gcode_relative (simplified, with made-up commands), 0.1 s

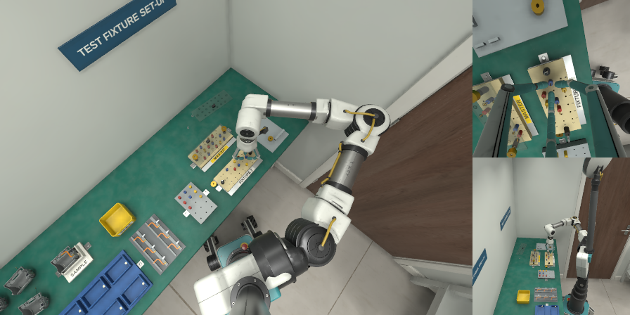R 450 -210 51, 0 0 -100, -92 40 0, 17, tips 0 -15 199, 13 8 199, -13 7 199. Base. Camera 152 -32 937, 33 -15 -93, -42 -91 0

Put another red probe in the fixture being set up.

G91 G1 X-7.5 Y23.0 Z7.0 A0.1 B0.1 C-0.1 S19.5
M100 (index) 1.0 1.1 0.0
